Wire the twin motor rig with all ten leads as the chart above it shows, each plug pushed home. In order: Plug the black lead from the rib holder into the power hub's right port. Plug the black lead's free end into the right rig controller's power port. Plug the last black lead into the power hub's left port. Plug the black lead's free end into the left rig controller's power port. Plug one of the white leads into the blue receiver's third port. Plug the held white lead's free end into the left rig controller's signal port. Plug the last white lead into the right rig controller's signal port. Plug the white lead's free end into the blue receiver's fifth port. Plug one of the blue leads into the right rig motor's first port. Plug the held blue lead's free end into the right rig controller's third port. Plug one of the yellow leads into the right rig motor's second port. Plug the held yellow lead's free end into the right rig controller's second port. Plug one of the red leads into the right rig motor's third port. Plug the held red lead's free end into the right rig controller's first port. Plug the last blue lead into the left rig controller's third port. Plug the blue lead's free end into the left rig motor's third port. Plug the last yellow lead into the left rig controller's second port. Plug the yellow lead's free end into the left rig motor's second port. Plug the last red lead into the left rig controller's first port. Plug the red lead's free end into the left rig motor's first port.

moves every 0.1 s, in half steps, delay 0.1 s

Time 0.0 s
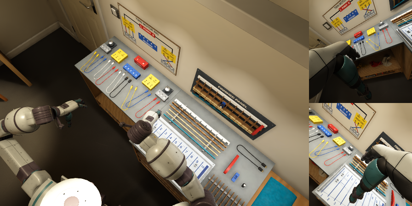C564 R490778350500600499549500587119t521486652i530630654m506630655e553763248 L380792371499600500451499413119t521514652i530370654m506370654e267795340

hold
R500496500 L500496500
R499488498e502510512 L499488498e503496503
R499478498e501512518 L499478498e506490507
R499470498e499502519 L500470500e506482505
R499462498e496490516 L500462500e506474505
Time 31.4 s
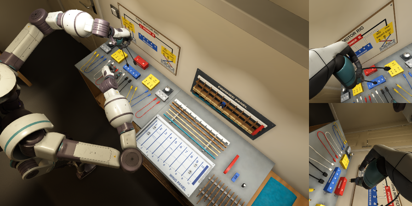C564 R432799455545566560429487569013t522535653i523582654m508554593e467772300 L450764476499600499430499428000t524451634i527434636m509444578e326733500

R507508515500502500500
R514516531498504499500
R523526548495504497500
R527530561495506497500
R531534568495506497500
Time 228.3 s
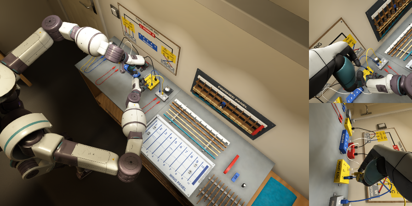C564 R479830449564564542463477590000t521544653i524572655m509555579e467768295 L468779440500600500408500460006t524461633i526423635m508446593e342733491

R491514547491530498500 L431482521499538502500e424510548
R503518558496520499500 L431482521498538501500e425510543
R515524556498510501500t502511497m500501499 L438484516498534501500e435506534
R525526541 L452486512499526502500
R527530521 L469490507499518502500
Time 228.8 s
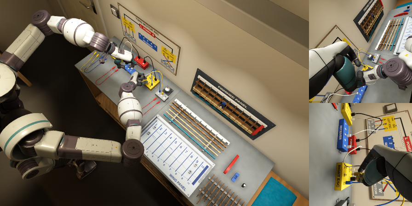C564 R480835461570566526480483596000t521545653i524572655m509556579e468773313 L450774445500600500400500492006t524461633i526423635m508446593e324735501

R525530507 L486496502
R518522503 L498500499498502501500
R509510502
hold
hold
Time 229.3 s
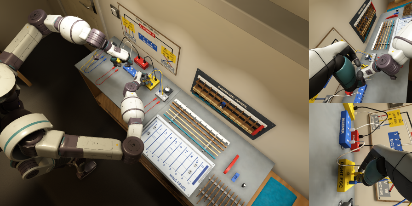C564 R484841463570566526480482596000t521545653i524572655m509556578e467776314 L448773445499600499400499498006t524461633i526423635m508446593e322736502

R500500500
L500500500
hold
R498504501
R498506501
R498506501
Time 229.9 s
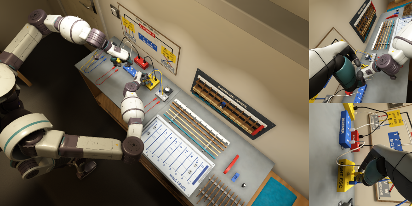C564 R484841463570566527480482596000t521545653i524572655m509556578e467776314 L447773445499600499400499498006t524461633i526423635m508446593e322736502

R500506500
R499512498
R499514498
R499510498
hold
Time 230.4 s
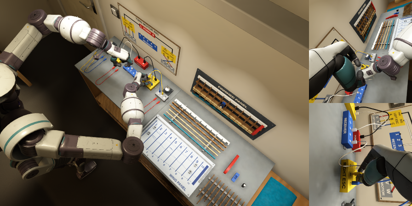C564 R484843463570566527480482596000t521545653i524572655m509556578e467778314 L447773445499600499400499498006t524461633i526423635m508446593e322736502

hold
hold
R504506499t502515495i502486495m500500501
Rt504527490i505474489m500499503
R503506497t506539481i508462480m500499502
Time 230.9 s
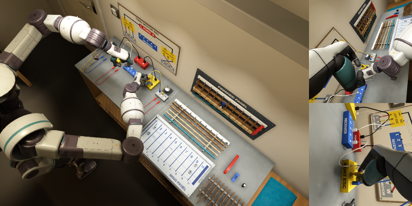C564 R484843463570566527480482596000t520545653i524572655m509556579e467778314 L447773445499600499400499498006t524461633i526423635m508446593e322736502

Rt506539481i508462480
R503508497m500501499
R503508497
R503514495t507538482i508461480m500501499
R504518493
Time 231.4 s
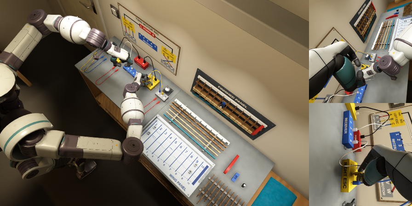C564 R484844463570566527480482596000t519547652i524572655m509556580e467778314 L447773445499600499400499498006t524461633i526423635m508446593e322736502

R506524492
R507524494
R506526492
R506526492
R508524491
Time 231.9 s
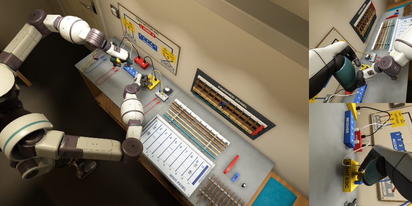C564 R484846462570566528480481596000t517549652i524573655m509556579e466780313 L447773445499600499400499498006t524461633i526423635m508446593e322736502

Rt509537482i508458478m500500499
R507516496
R504514499
R504508501
R502500501
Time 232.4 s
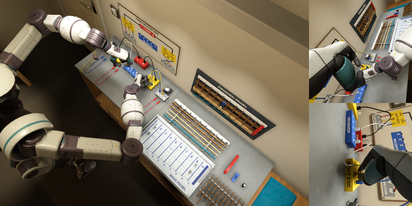C564 R484847462570566527480481596000t517549652i525573655m509556578e466780313 L447773445499600499400499498006t524461633i526423635m508446593e322736502

R502500501e504488507
R502502501498500499500
hold
hold
Rt508537483i507459479
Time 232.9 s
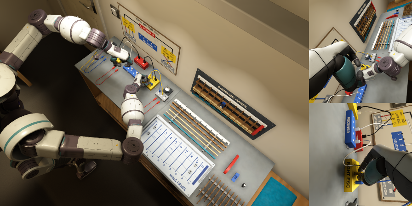C564 R484846462570566527480482596000t518549652i525573655m509556578e466779314 L447773445499600499400499498006t524461633i526423635m508446593e322736502

Rt507526489i505470486m500499503
R502502499t505503498i501492496m500498509
Rt504488501i499507499
Rt504486501i499510500m499500510
Rt503485501i498511500
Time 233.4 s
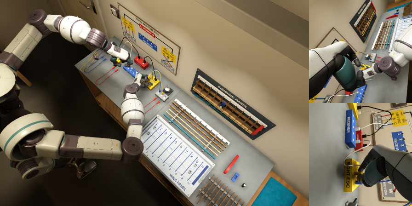C564 R484846462570566527480483596003t522542652i524577654m509554588e466779314 L447773445499600499400499498006t524461633i526423635m508446593e322736502

Rt501486501i499506500m500499504
Rt499488501i500501500m500500502
R501500498t498490501
R491490497
R474478491t499496501
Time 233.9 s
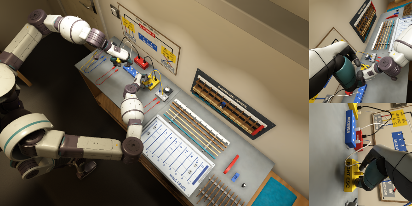C564 R483846462570566526480483596020t522528653i523582655m508554593e467779314 L447773445499600499400499498006t524461633i526423635m508446593e322736502

R463460475t500503500
R459450454t500506500
R470444428t500507500e502462430
R486446406500498500500e499452406
R504450396498492501500
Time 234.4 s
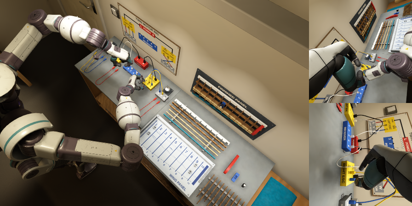C564 R475832447571565527479482596015t522533653i523582655m508554593e467771299 L447773445499600499400499498006t524461633i526423635m508446593e322736502

R520458394498488501500
R537460395498482501500
R549466398498478501500 L499502498500502500500
R552468403498478501500 L504512493500506500500
R552472409498478501500 L508524485501510502500
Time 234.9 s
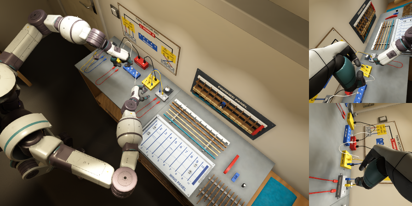C564 R484822420566566537464484592014t522534653i523582655m508554593e460756267 L448774445499600499400499500006t524461633i526423635m508446593e323737502

R542480431498484501500 L510528484501510502500
R529486458501490502500 L509522487500510500500
R517492474501492502500 L506518492500508500500
R516492476500494500500 L505516494500506500500
R515492475498496499500 L504516493500506500500
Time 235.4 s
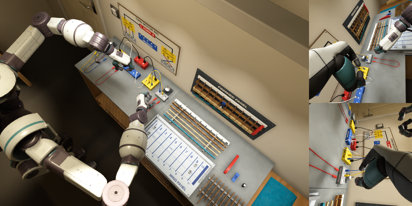C564 R492818408561566544454484588014t522534653i523582655m508554593e454749256 L450779441499600500400499508006t524461633i526423635m508446593e325740501

R513492475498494501500e491488484 L505514490500506500500e502506499
R513492475498494501500 L505514490498506501500e502504499
R515494475500494500500 L505516490498508501500
R516492476500494500500 L505518490500508500500
R516492476500494500500 L507520488500508500500
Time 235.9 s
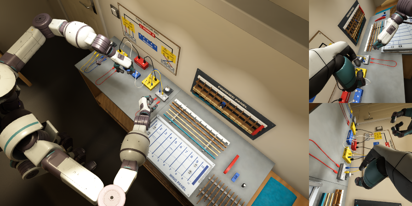C564 R496816402559566547450485585014t522534653i523582655m508554593e451745251 L451784438498600499401498515006t524461633i526423635m508446593e327742500

R515494475498494501500 L508520485499508498500
R517492472498494501500 L508522485499510498500
R515492473500494500500 L507522488500510500500
R515490475500494500500 L507522488500510500500
R515492475500494500500 L507520488500510500500
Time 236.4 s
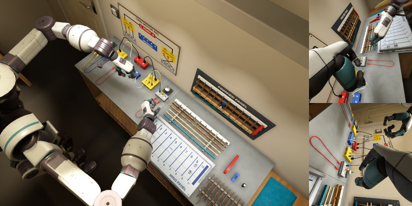C564 R499814395556566550445485582014t522534653i523582655m508554593e448747246 L453789435499600499403499523006t524461633i526423635m508446593e329747499

R518490470500492500500 L510524484500510500500
R533484442498486499500 L516546470500520500500e521526487
R548474417498480499500 L522572456500530500500e534540480
R551472412500480500500 L529582450500536500500e540550473
R544474424500482500500 L530582447500536500500e543554468
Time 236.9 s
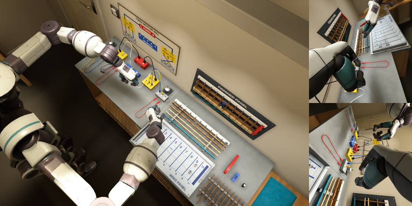C564 R508808379549566556434486574014t522534653i523582655m508554593e442747239 L457804426498600500410499544006t524461633i526423635m508446593e336755495

R535482442498486501500 L529580450500536500500e542554465
R527486458498490501500 L527582450500536500500e544556460
R515494479498494501500 L527584452499534498500e544556458
R506500492 L527586450499534498500e543556454
L524588455500532500500e540556453
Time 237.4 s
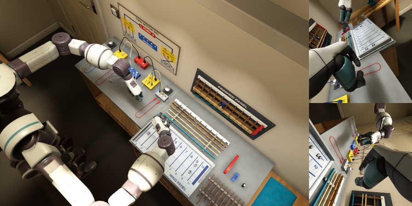C564 R514805370544566560428486568014t522534653i523582655m508554593e441747238 L465826412499600500429499571006t524461633i526423635m508446593e348770484

R500500500 L520590461500528500500e534554454
L513588475500518500500e521550465
L507576489e508542477
L502558499499502498500e498532486
L498540501e498522492
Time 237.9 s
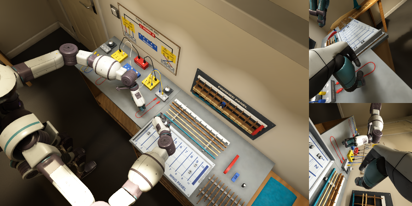C564 R514805370544567560428486568014t522534653i523582655m508554593e441747238 L468847406498600500440499580006t524461633i526423635m508446593e354782475

L500518500
hold
hold
hold
L499516502
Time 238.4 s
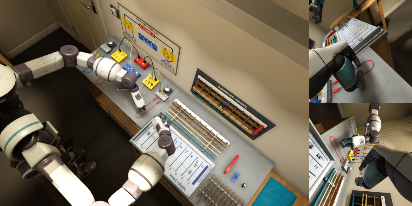C564 R514805369544567560428486568014t522534653i523582655m508554593e441747238 L468850406499600500440500580006t524461633i526423635m508446593e353783475

L499532502
L498544501
L498544501502498499500
L498538501
L501524502
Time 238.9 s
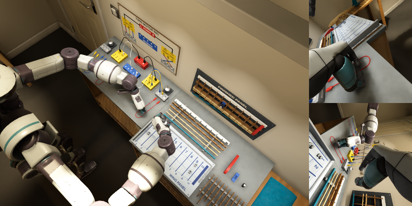C564 R514805370544567560428486568014t522534653i523582655m508554593e441747238 L468859406499600500440499580006t524461633i526423635m508446593e352789473

L500512500
L498506501
Li500499501
L498506501500500500500
Lt500499500i500500501
Lt500495500i500503501
hold
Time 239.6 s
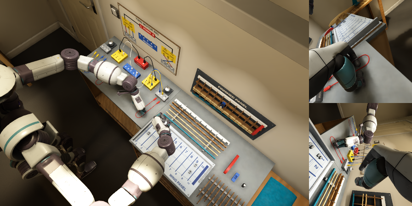C564 R514805370544567560428486568014t522534653i523582655m508554593e441747238 L468860406500600500440500580004t524460633i527424634m508446593e352790472

Li500504501
L499506502t500497500i500504501
hold
Lt500497500i500504501
Lt500497500i500504501
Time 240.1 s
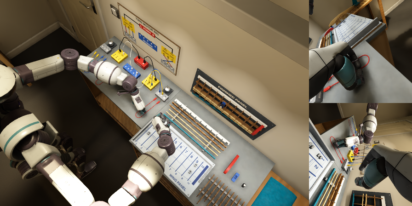C564 R514805369544567560428486568014t522534653i523582655m508554593e441747238 L468860406500600500440500580000t524454633i527429635m508446593e352790472

Lt500496500i500504501
Lt500496500i500504501
Lt500496500i500504501
Lt500496500i500504500
Lt500495500i500504500
Lt500499499i500501500
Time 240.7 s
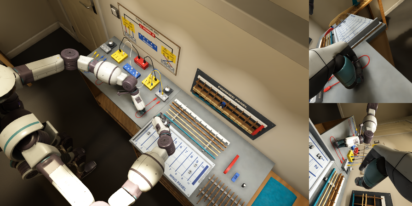C564 R514805369544567560428486568014t522534653i523582655m508554593e441747238 L468860406500600500440500580000t524450635i527433636m508446593e352790472

Lt501496497i501504498m500500497
Li501505498m500501496
hold
Lt501494497i501506498m500500496
Lt501490495i501509496m500500496
L497506503t502485492i502514493m500500496
